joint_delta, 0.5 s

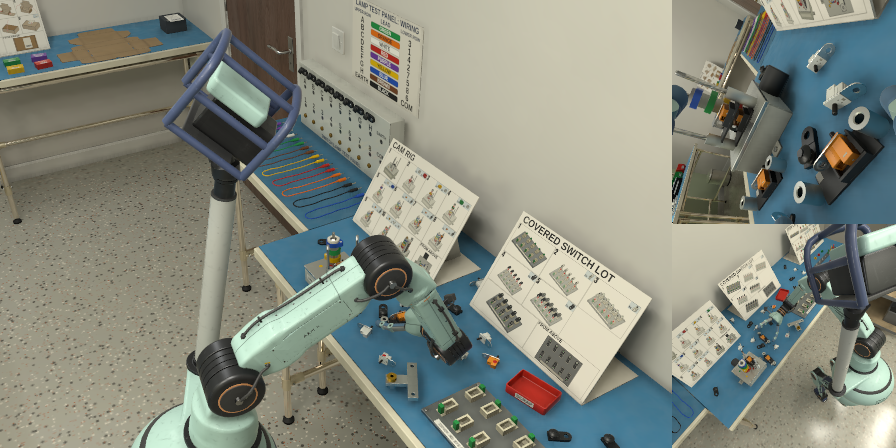R joints -16 43 99 81 74 29, 388 379 75, -27 93 -26, 6 -25 -97, 142, tips 0 -82 147, 71 41 147, -71 41 146. Torso joints 189. Base. Camera 88 -1042 1284, 7 83 -55, 100 -9 -1

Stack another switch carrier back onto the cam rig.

R485525489513490486500t500500500i500500500m500500500 B500500500
